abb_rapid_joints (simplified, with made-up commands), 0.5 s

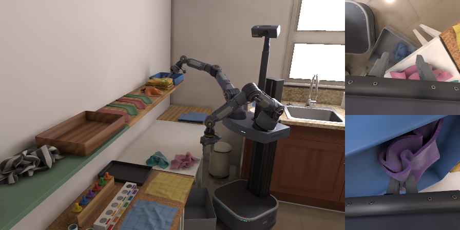R joints -77 -43 -87 49 129 -69 -171, 345 -779 1212, 60 -25 -76, 72 59 37, 10. L joints -2 61 12 83 -42 49 -49, 534 95 872, 0 1 -100, 100 1 0, 55. Torso joints 593. Base. Camera 1532 1277 1670, -49 -81 -33, -86 51 1
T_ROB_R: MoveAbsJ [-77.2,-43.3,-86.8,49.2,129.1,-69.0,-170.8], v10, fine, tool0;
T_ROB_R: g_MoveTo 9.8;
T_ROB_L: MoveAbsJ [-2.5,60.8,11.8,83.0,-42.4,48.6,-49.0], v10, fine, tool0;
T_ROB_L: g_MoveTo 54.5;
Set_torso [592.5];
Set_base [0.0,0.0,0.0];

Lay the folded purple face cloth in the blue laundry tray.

T_ROB_R: MoveAbsJ [-77.2,-43.5,-86.6,49.1,129.3,-69.1,-170.7], v10, fine, tool0;
T_ROB_R: g_MoveTo 21.3;
Set_base [0.0,-0.1,0.0];
